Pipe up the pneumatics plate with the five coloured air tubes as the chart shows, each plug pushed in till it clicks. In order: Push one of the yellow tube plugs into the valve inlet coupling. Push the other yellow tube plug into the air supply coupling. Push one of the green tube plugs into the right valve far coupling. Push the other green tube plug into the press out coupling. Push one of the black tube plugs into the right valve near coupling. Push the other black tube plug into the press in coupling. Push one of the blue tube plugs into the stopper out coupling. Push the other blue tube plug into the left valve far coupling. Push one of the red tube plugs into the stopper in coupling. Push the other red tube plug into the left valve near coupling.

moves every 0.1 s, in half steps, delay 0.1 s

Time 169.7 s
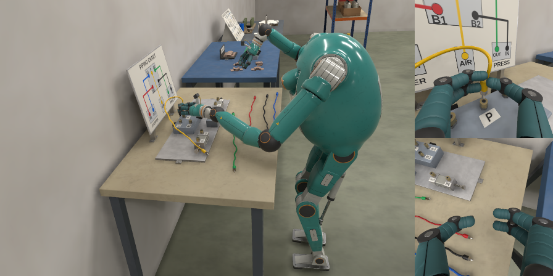C529 R539648722443582493486500599028t500477630i512522631m488522631e629644746 L456665634426505567567504574002t500512631i512498631m488489631e549668540

L500508502
L500512500
L502514500
L502514500
L502514500
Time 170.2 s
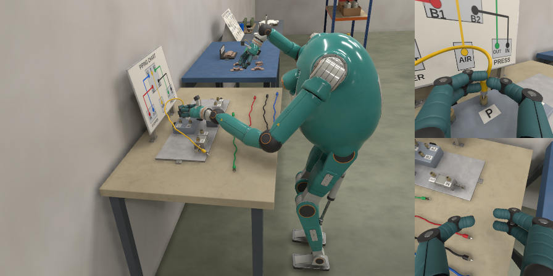C529 R539648722443582493486500599028t500477630i512522631m488522631e629644746 L456668634426505567567504574002t500512631i512498631m488489631e550669541

L502520498
L502528498497498497500
L502536498
L500542498497500495500
L500550498
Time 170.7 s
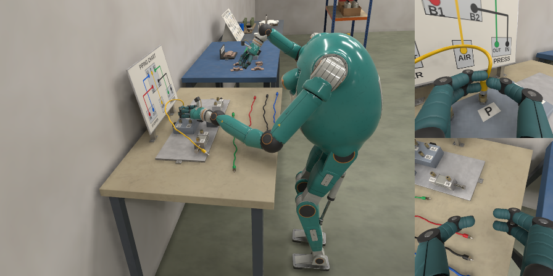C529 R539648722443582493486499599028t500477630i512522631m488522631e629644746 L456669634426504567567504574002t500512631i512498631m488489632e551670542

L499552496494498493500
L499552496
hold
L499552496
hold
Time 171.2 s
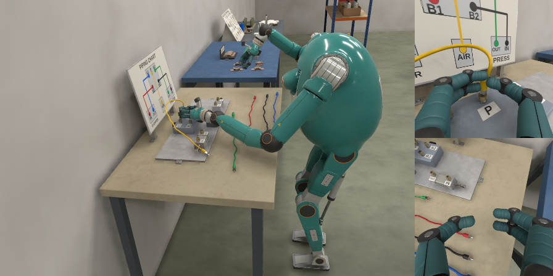C529 R539649722443582493486500599028t500477630i512522631m488522631e629644746 L456670635426504568568504573002t500512631i512498631m488489632e551670542

hold
hold
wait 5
L497558497
L497564497496498491500
L497566497
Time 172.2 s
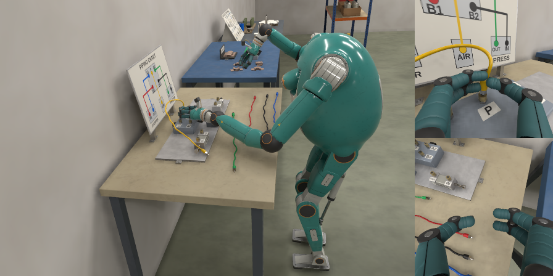C529 R539648722443582493486499599028t500477630i512522631m488522631e629644746 L456670635426504568568504573002t500512631i512498631m488489632e550670542

L498560500494498493500
L498562500
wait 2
L500548498e506506499
R493504504 L495504503500500500500
hold
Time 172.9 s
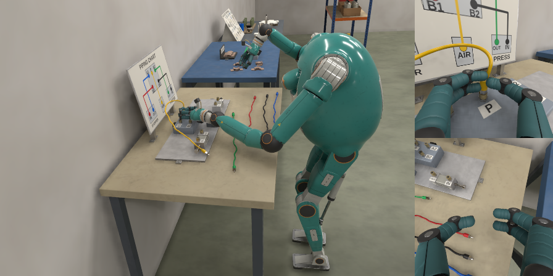C529 R539648722443582493486499599028t500477630i512522631m488522631e629644746 L456671634426505568568504573001t500512630i512498631m488489632e550670541

L495506503
R500498500
hold
hold
L497502503
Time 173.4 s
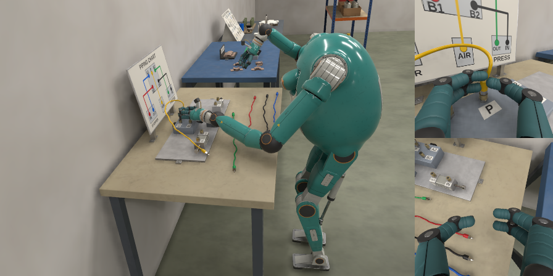C529 R539648722443582493486499599028t500477630i512522631m488522631e629644747 L456670634427504568568504573001t500512630i512498631m488489631e550670541

L497498503
L495496503
L497492503
hold
hold
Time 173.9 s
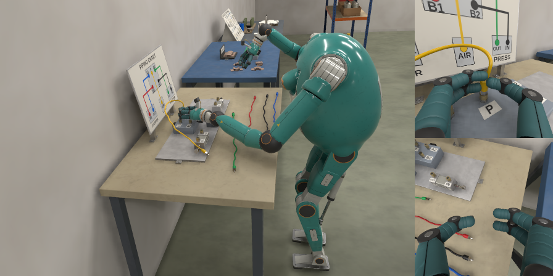C529 R539648722443582493486499599028t500477630i512522631m488522631e629644746 L456670634426505568568504573001t500512630i512498631m488489631e550670541

Lt500476481i500519486
L497494503t500480485i500515489m500517489
L497496503t500492494i500501496m500506495
L497498503t500506499i500485500m500493499
L497500505t500511500i500482500m500489499
L497504503t500512501i500482500m500487500
Lt500508500m500491500
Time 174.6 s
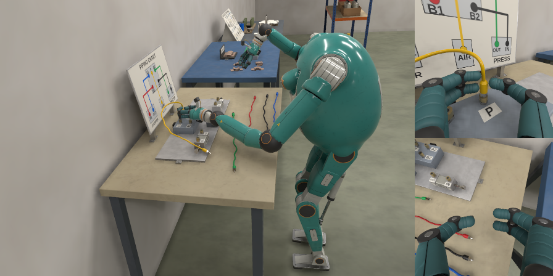C529 R539648722443582493486499599028t500477630i512522631m488522631e629644746 L455669635427504568568504573018t500519630i512484630m488483630e550670541

L500506500t500503499i500495500m500497500
Lt500500499i500500501
L502504498t500499500
L505502495
L515500486i500501500
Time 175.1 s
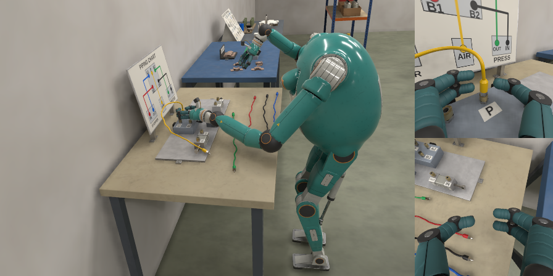C529 R539648722443582493486500599028t500477630i512522631m488522631e629644746 L455670634427504568568504573029t500523629i512477631m488478630e550670542

L527496473
L542492460
L556486447
L568480438
L574478430
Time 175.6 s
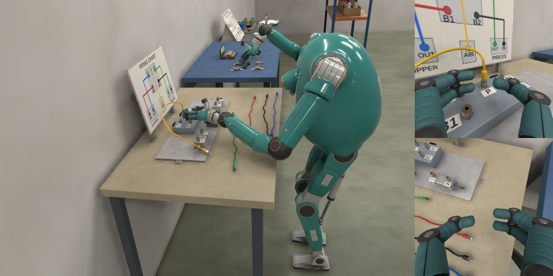C529 R539648722443582493486500599028t500477630i512522631m488522631e629644746 L467667624426505568568504573028t500523630i512478631m488478630e557672531

L577476425
L578476425500500498500
L568474427497500495500
L553472427496498493500
L531472427491496488500e515434419
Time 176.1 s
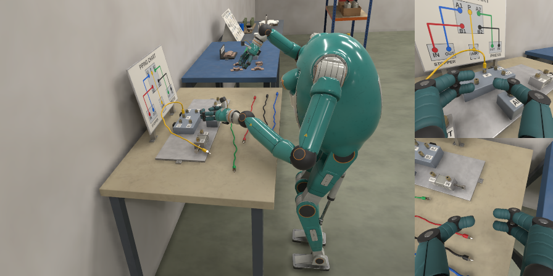C529 R539648722443582492486500599028t500477630i512522631m488522631e629644746 L487660604426508567567503574028t500523630i512478631m488478630e573670508

L515472429485496481500
L499474431482494473500
L487480433478492468500
L481486435474492465500
L481496435471494463500e468348466
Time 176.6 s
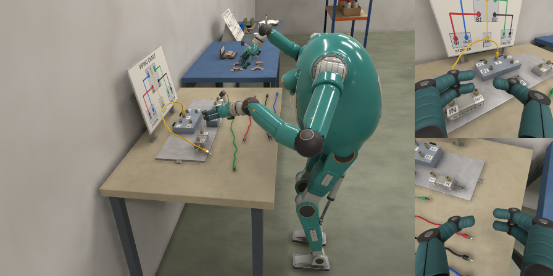C529 R539648722443582493486500599028t500477630i512522631m488522631e629644746 L489654584428535559564500577028t500523630i512478631m488478630e572644488

L481506433468494460500e472362484
L481514433466494456500e472400502
L483526440463494453500
L483536444462494449500
L486550456461496447500
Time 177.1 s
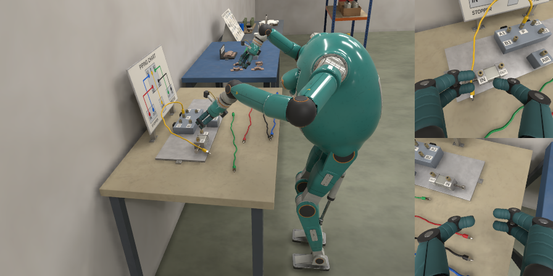C529 R539648722443582493486499599028t500477630i512522631m488522631e629644746 L484658566448577537559501581028t500523630i512478631m488478630e563614485

L486552464461496447500
L490550474465496453500
L494544481471498461500
L495532487480498474500
L496518493488498484500
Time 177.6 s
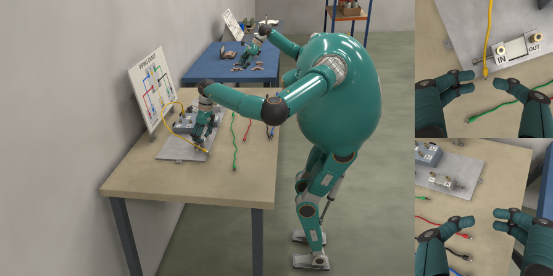C529 R539648722443582493486499599028t500477630i512522631m488522631e629644746 L482672557487599509557500582028t500523630i512478631m488478630e545619499

L499508496494500493500
L500504500498500498500
hold
hold
hold
L502512502501492504500t500499499i500502499m500501500
